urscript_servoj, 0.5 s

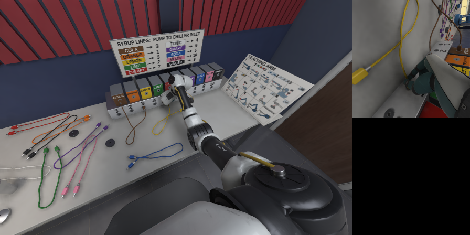R joints 45 10 68 40 -89 -116, 649 -240 44, 61 -8 -79, -20 95 -25, 0, tips 21 39 124, 16 53 125, 7 45 63, -10 43 56, -22 41 51. Torso joints 353. Base. Head -25 48. Camera 73 -36 600, 58 -28 -76, -42 -91 1
servoj([0.7934, 0.1734, 1.1847, 0.6898, -1.5537, -2.0210])
rq_move(255)
set_thumb([0.021, 0.039, 0.124])
set_index([0.016, 0.053, 0.125])
set_middle([0.007, 0.045, 0.063])
set_ring([-0.010, 0.043, 0.056])
set_little([-0.022, 0.041, 0.051])
set_torso([0.353])
set_base([0.000, 0.000, 0.0000])
set_head([-0.4364, 0.8380])

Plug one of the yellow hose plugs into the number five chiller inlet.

servoj([0.7401, 0.1697, 1.2617, 0.6653, -1.4965, -1.9558])
set_thumb([0.018, 0.053, 0.118])
set_index([0.019, 0.038, 0.118])
set_middle([0.007, 0.045, 0.065])
set_ring([-0.010, 0.042, 0.058])
set_little([-0.021, 0.041, 0.051])
set_base([0.000, 0.000, 0.0001])
